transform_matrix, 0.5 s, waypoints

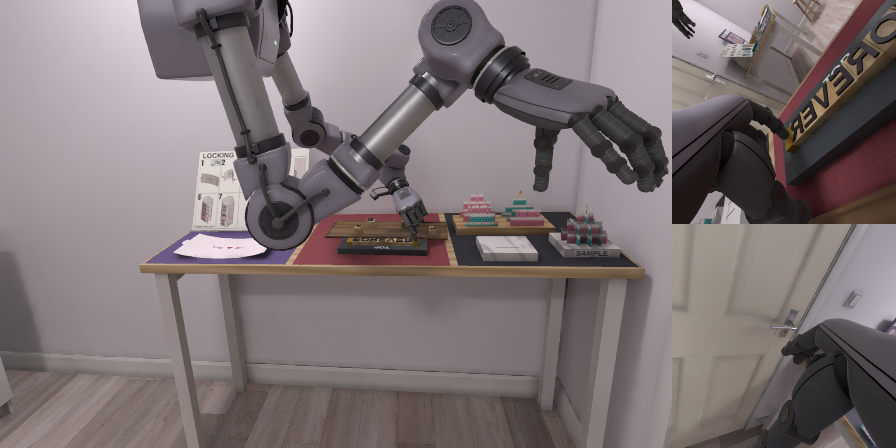R 465 -350 353, 32 -2 -95, 60 -76 23, 96, tips 15 -12 123, 26 105 124, 5 106 125, -16 106 122, -40 102 103. L 415 422 39, 40 -17 -90, 8 99 -15, 47, tips 15 -6 124, 25 -92 125, 5 -44 74, -11 -40 66, -27 -37 59. Base. Camera 178 -827 462, 0 96 -29, 100 -2 -6
right matrix: 0.728 0.604 0.324 0.465 0.644 -0.765 -0.023 -0.350 0.234 0.226 -0.946 0.353; gripper: 0.096; thumb: 0.015 -0.012 0.123; index: 0.026 0.105 0.124; middle: 0.005 0.106 0.125; ring: -0.016 0.106 0.122; little: -0.040 0.102 0.103
left matrix: -0.914 0.075 0.399 0.415 0.006 0.985 -0.172 0.422 -0.406 -0.154 -0.901 0.039; gripper: 0.047; thumb: 0.015 -0.006 0.124; index: 0.025 -0.092 0.125; middle: 0.005 -0.044 0.074; ring: -0.011 -0.040 0.066; little: -0.027 -0.037 0.059
base: 0.000 0.000 0.000

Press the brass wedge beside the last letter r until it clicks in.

right matrix: 0.729 0.603 0.324 0.464 0.644 -0.764 -0.026 -0.353 0.232 0.227 -0.946 0.354
left matrix: -0.912 0.062 0.405 0.413 0.015 0.993 -0.117 0.412 -0.409 -0.100 -0.907 0.038; gripper: 0.031; thumb: 0.015 -0.016 0.125; index: 0.023 -0.078 0.126; middle: 0.005 -0.043 0.074; ring: -0.012 -0.041 0.066
